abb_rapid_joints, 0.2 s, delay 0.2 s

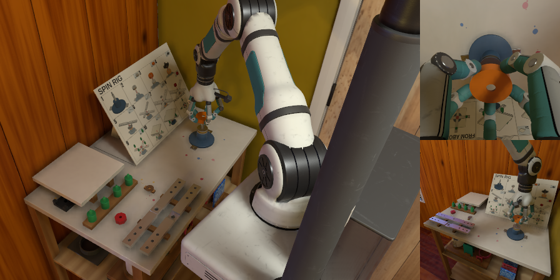R joints 36 54 81 -1 46 -74, 564 -363 115, -2 0 -100, 78 63 -2, 50, tips 0 -32 146, 33 -10 146, 20 28 146, -19 27 146, -30 -10 146. Torso joints 781. Base. Camera -114 534 952, 44 -62 -65, -78 -62 7
MoveAbsJ [35.5,53.8,81.0,-1.0,45.8,-73.6], vmax, fine, tool0;
g_MoveTo 50.2;
Set_thumb [0.0,-32.4,146.1];
Set_index [32.6,-10.3,145.7];
Set_middle [20.1,27.6,145.8];
Set_ring [-19.4,26.5,146.0];
Set_little [-30.2,-9.9,146.0];
Set_torso [780.6];
Set_base [0.0,0.0,0.0];

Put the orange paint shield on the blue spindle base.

MoveAbsJ [35.5,54.9,80.7,-1.0,45.0,-73.6], vmax, fine, tool0;
g_MoveTo 35.4;
Set_thumb [0.0,-22.3,142.5];
Set_index [19.0,-5.8,140.3];
Set_middle [12.1,15.6,140.8];
Set_ring [-10.5,14.2,140.4];
Set_little [-16.6,-5.3,140.7];
Set_base [-0.1,-0.2,0.0];
